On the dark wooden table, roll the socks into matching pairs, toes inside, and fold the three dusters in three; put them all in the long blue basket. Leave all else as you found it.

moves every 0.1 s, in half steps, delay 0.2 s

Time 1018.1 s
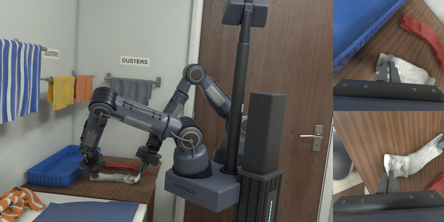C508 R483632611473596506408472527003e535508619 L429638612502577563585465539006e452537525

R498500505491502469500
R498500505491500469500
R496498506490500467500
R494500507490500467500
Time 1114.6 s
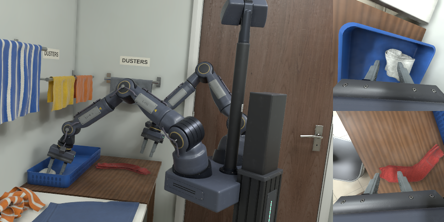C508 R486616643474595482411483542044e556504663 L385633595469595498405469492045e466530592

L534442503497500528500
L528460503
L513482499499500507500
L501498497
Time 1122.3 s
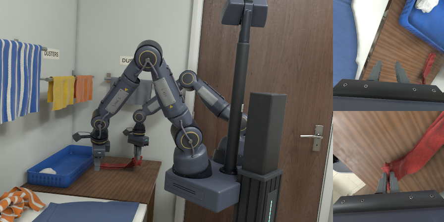C508 R474625651500600499422500562006e535516650 L440610565490593536475462589034e489493524

hold
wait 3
R497492499500504500500
R492484497500506500500
R482466494500512500500
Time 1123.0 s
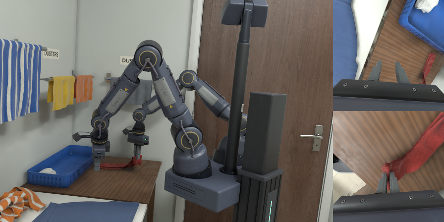C508 R475624651500600500422500563006e535516650 L440610565490593536475462589034e489493524

R475450491500516500500
R467438488500520500500
R463434485500524500500
R461430484501526502500
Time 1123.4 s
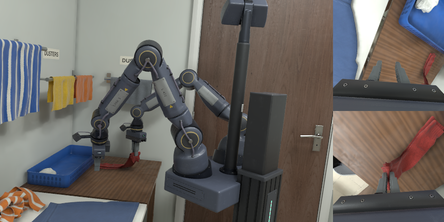C508 R470617649501600500428501569006e535514647 L440610565490593536475462589034e489493524

R462432483501526502500
R466434477498526501500
R470440469497528499500
R472444460496530500500
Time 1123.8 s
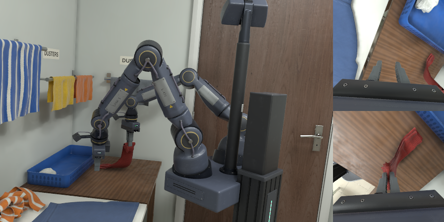C508 R462603646500600500442500581006e534513642 L440610565490593536475462589034e489493524

R475448456495532498500
R477448456495532498500
R479450455497530499500
R479450455497530499500
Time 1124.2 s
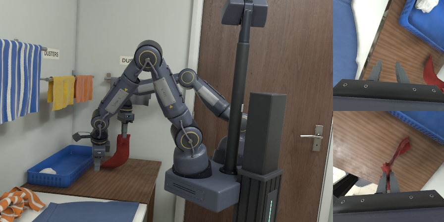C508 R455592638501600497461503592006e531515636 L440610565490593536475462589034e489493524

R478450453496532500500
R479456450495532498500
R484462446496532500500
R489470439494532501500
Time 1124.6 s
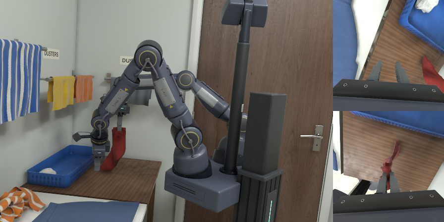C508 R451583630501600495479505598006e529517631 L440610565490593536475462589034e489493524

R492476436494532501500
R496482434494530501500
R496484434494530501500
R497484438494528501500
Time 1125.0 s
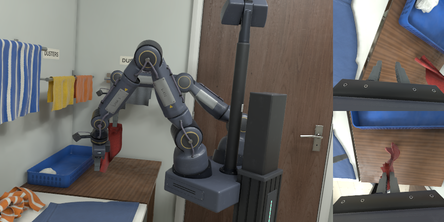C508 R447577616500600490504510599006e526520624 L440610565490593536475462589034e489493524

R497486447494526502500
R500490463496518502500
R500492478498510501500
R502496490
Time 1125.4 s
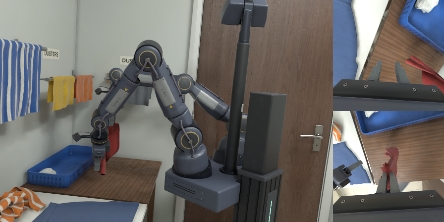C508 R446574604497599487523513596006e526519619 L440610565490593536475462589034e489493524

R503498497498502501500
R504498500
hold
hold
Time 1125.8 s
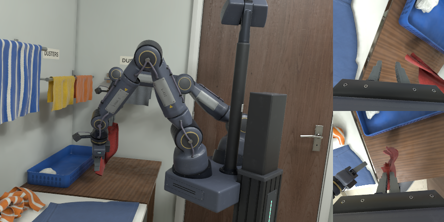C508 R446573602497599486526514596006e526520618 L440610565490593536475462589034e489493524

hold
hold
hold
R504498500
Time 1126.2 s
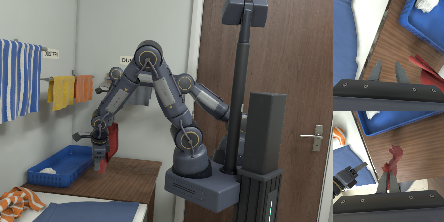C508 R446573602496599486526514595006e526520619 L440610565490593536475462589034e489493524

hold
hold
hold
hold
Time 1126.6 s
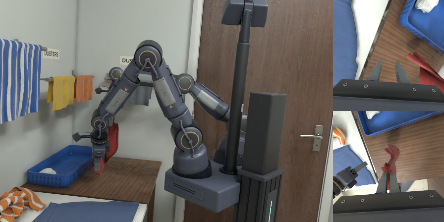C508 R446573602496599486526514596006e526519619 L440610565490593536475462589034e489493524

hold
hold
hold
hold
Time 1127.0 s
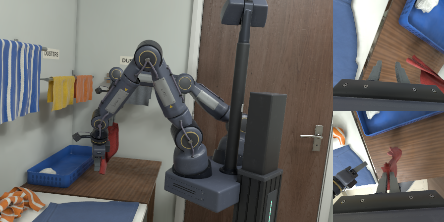C508 R446573602496599486526514596006e526519619 L440610565490593536475462589034e489493524

hold
hold
hold
hold
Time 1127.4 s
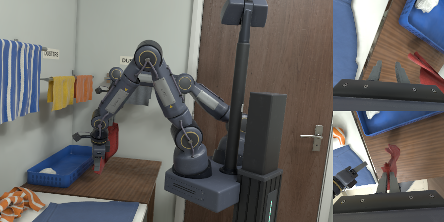C508 R446573602496599486526514596006e526519619 L440610565490593536475462589034e489493524

hold
hold
hold
hold
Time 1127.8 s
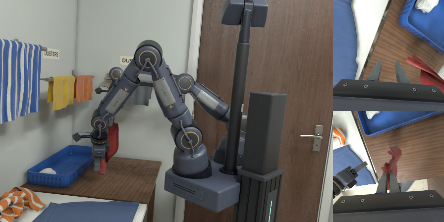C508 R446573602496599486526514596006e526519619 L440610565490593536475462589034e489493524

hold
hold
hold
hold
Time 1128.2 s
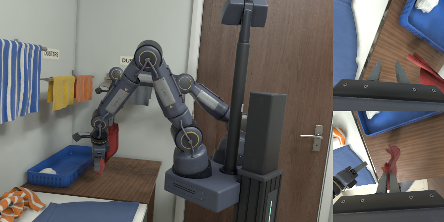C508 R446573602496599486526514596006e526519619 L440610565490593536475462589034e489493524

hold
hold
hold
hold
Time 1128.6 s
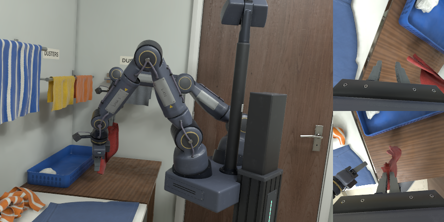C508 R446573602496599486526514596006e526519619 L440610565490593536475462589034e489493524

hold
hold
R507498497502506499500
R513502490502512499500
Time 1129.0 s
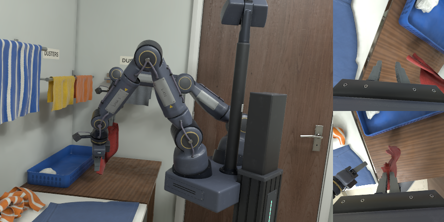C508 R446573602496599486526514596006e526519619 L440610565490593536475462589034e489493524

R522506480504522498500
R529508472504530498500
R533508466504536498500
R535510465504536498500
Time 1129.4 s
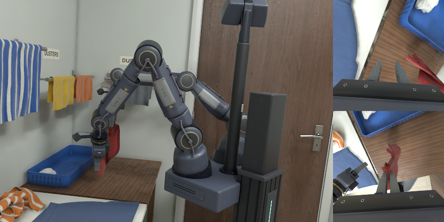C508 R448574600496599488537512592006e528517617 L440610565490593536475462589034e489493524

R535510465506536498500
R534512464506538498500
R534514468504536498500
R536520472503536497500
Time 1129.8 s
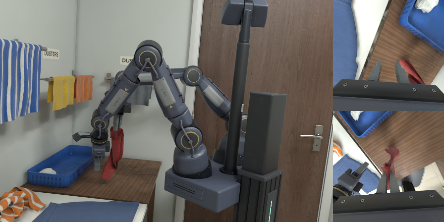C508 R455577591495600494562508578006e535508610 L440610565490593536475462589034e489493524

R535530481505532496500
R535542491506528493500
R529546512506514493500
R518546532506498493500
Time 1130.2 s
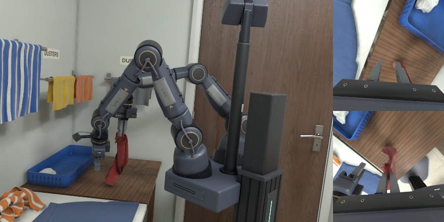C508 R461582587496600497577505564006e538506606 L440610565490593536475462589034e489493524

R510542548507486495500
R504540555506480493500
R501538558506478493500
R501538558506476493500
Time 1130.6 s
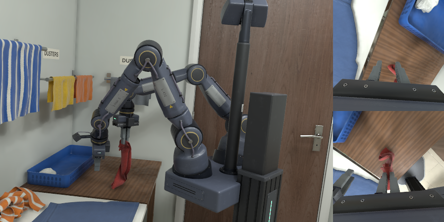C508 R464592595501600502574498567006e536507608 L440610565490593536475462589034e489493524

R502534556507474495500
R503532553507472497500
R502528545507468497500
R503526542509464496500
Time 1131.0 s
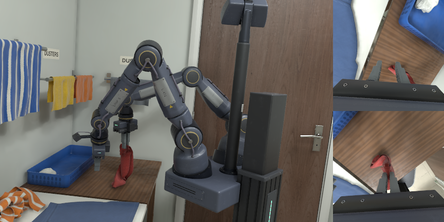C508 R464599606505600506563492578006e534510611 L440610565490593536475462589034e489493524

R502522540509464496500
R503522542510464498500
R502522540508464499500
R501524539507464497500
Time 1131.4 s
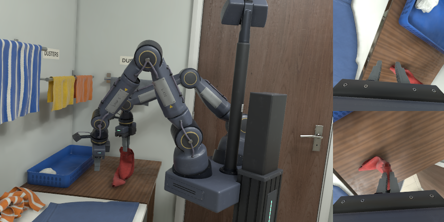C508 R464605614505599513542486590006e532512614 L440610565490593536475462589034e489493524

R500524541509462496500
R498524540510462498500
R494522537511464500500
R491522534512466502500
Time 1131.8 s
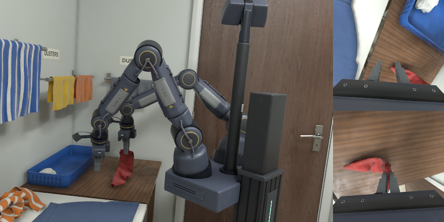C508 R463611623502598521513479597006e530514618 L440610565490593536475462589034e489493524

R487522531513466501500
R486522532516464502500
R485520530517466504500
R485520530515466504500
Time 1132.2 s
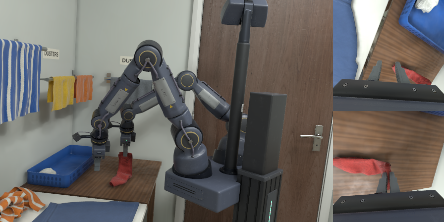C508 R461616630496596529490471595006e528516618 L440610565490593536475462589034e489493524

R483522531515466504500
R480524535517466504500
R473526538520468507500
R467528540521470508500
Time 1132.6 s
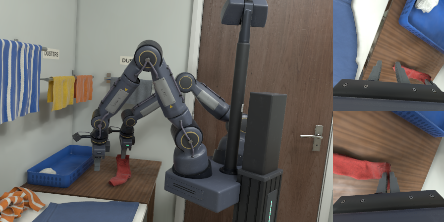C508 R457620636487592536471461588006e528517618 L440610565490593536475462589034e489493524

R465530541520474511500
R465528541521476513500
R472520531517482510500
R482512519511488506500
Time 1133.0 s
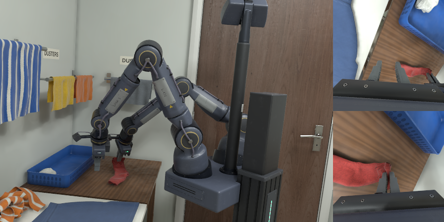C508 R450626644473585545457448574006e525522616 L440610565490593536475462589034e489493524

R493504509504494505500
hold
hold
hold
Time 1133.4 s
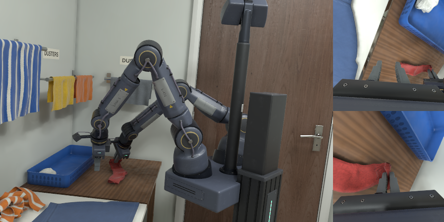C508 R447629648466581548454441566006e523527613 L440610565490593536475462589034e489493524

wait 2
R504500498503500501500
R505502496506500504500
R507506491509502505500e500514454
R510508487509502507500
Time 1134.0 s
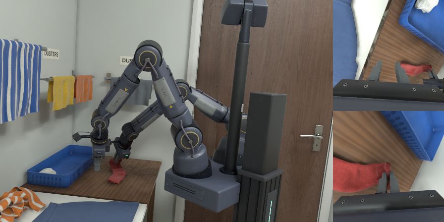C508 R447629648465580550455439565006e523527610 L440610565490593536475462589034e489493524

R512508486509504507500
R513508486509506505500
R512506486506508504500
R513506486503508503500
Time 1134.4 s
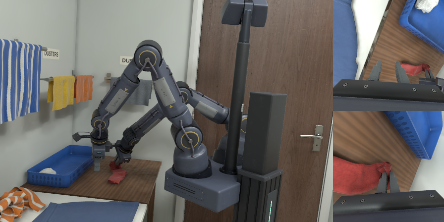C508 R448631645464575555458434563006e523530602 L440610565490593536475462589034e489493524

R513506486503510501500
R514508481500514500500
R511510480497514499500
R510510483495514498500
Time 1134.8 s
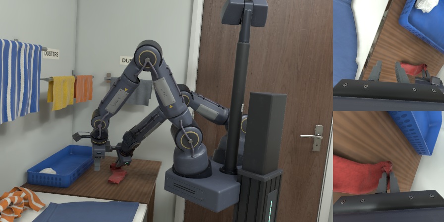C508 R450633642467573559463432564006e523532596 L440610565490593536475462589034e489493524

R512510482492514497500
R512508482492514497500
R511506485492512497500
R509504490495508498500
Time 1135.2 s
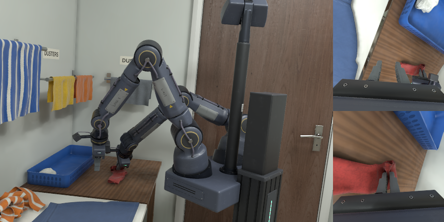C508 R452635638475577559470436571006e522534597 L440610565490593536475462589034e489493524

R505502496
hold
hold
hold
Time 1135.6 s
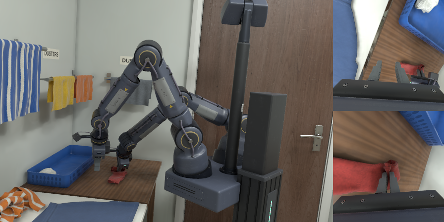C508 R453636636478578558472438573006e522534598 L440610565490593536475462589034e489493524

R506502493487500495534
R509506485472500490500
R510502483464500487500
R511498480463500485500
R509496481463500485500
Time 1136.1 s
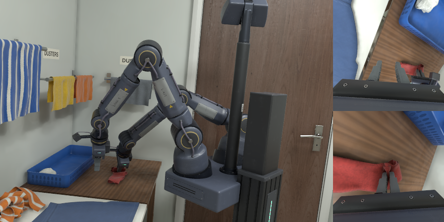C508 R454637635481584551470446578009e521532603 L440610565490593536475462589034e489493524

R508494483464500487500
R507490491469500489500
R505484496474500489500
R504474498479500492500
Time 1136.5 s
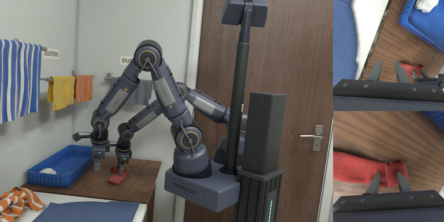C508 R455636631490596525465473590040e521529623 L440610565490593536475462589034e489493524

R502462499480500493500
R501450502480500493500
R501446506482500493500
R501462506
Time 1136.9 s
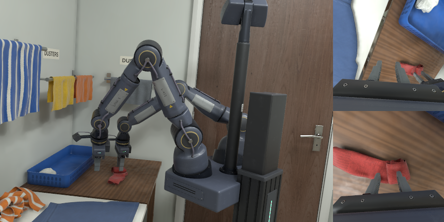C508 R455630630496599509464490593040e523527633 L440610565490593536475462589034e489493524

hold
hold
hold
R512492502 L503498512
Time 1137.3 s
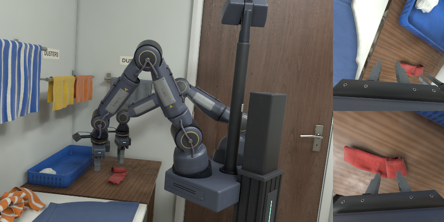C508 R455624631499600503464497593040e524526635 L440610565490593536475462589034e489493524

R523484503500498500500 L502498525499498498500
R540468507501494502500 L504500550497496499500
R555456511503490501500 L504500570497494499500
R567446515503488503500 L506500586496492500500
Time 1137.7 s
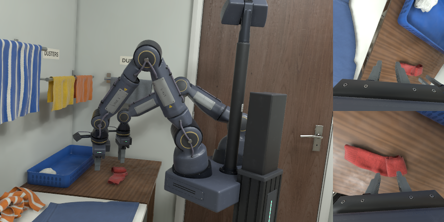C508 R458622632499600503463496593040e527521637 L440610568490593536474463589034e487493526

R572446517505488502500 L505502589495490498500
R578448519505490502500 L507504593495492498500
R579454523504490500500 L509508587492492497500
R582460528505490502500 L510510585490490496500
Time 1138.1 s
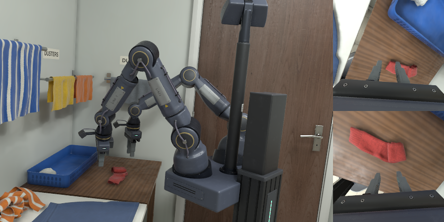C508 R469613634496600505457494590040e536510639 L440611583489594533470466589034e484493534

R583464532505490502500 L510512585487490495500
R586466533506490504500 L511512587487492495500
R584466534506492504500 L512512584487492495500
R581466531505492502500 L511514582487492495500
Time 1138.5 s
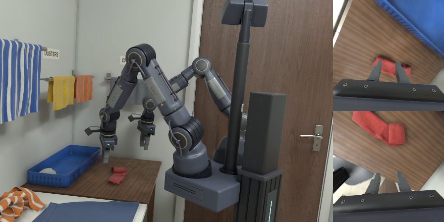C508 R487604640494599509450489586040e554495642 L442614603491597524462475589034e480496556

R576468531505492502500 L512516584487492495500
R560476524505492502500 L514520583487492495500
R544482516 L515526581486490493500
R523490508502498499500 L516532578483490492500
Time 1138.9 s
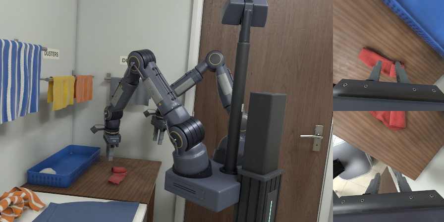C508 R502598646491599512446485583040e566489644 L444617618494599515457484589034e479499570

R510496502 L516536578483492490500e495562585
L517536575483492490500e494566577
L516534567485492491500
L513524551489494494500
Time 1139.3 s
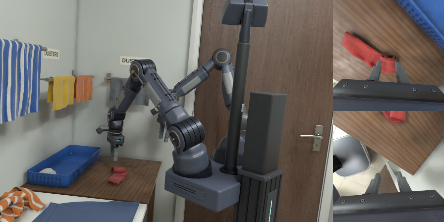C508 R507596649490599514444483581040e573487644 L447624637500600501450499587034e479512592

L508514529494498496500
L505506511
L503502503500500500500
hold
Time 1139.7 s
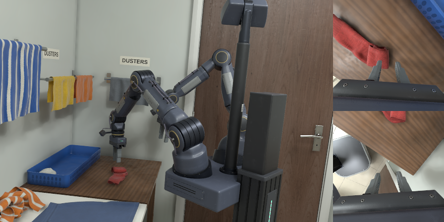C508 R507596648490599514444483581040e572487644 L449629646504600494447507585034e479519599

R502498499
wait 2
L499498498
R501498497 L497498497
hold
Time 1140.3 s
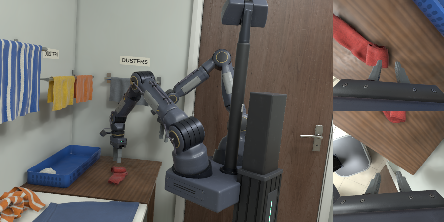C508 R507596648490599514444483581040e572487644 L449629647504600494447507585034e480520599

hold
hold
L505504496499498498500
L506508493497496497500
